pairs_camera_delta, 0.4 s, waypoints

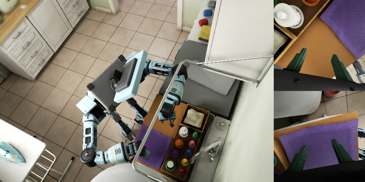R 43 444 1483, 16 47 87, -87 -34 35, 60. L 217 211 1513, 16 48 86, -98 14 10, 61. Base. Camera 1596, -16 -47 -87

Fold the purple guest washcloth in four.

L: position x=-60 y=+55 z=+24 rotation rx=+4.0 ry=+13.3 rz=+23.9 | base forward=+0 left=+0 turn_left=+0.0
